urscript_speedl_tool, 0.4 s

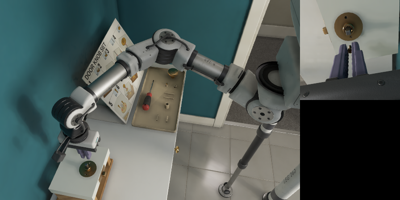R -219 734 389, -1 100 -1, -98 -1 19, 8. Base. Camera 926, -1 76 65, 100 1 0

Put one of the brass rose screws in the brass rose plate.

speedl(in_tool([0.070, 0.001, 0.010, 0.00, 0.00, 0.00]), a=5)
rq_move(255)
set_base([0.000, 0.000, 0.000])
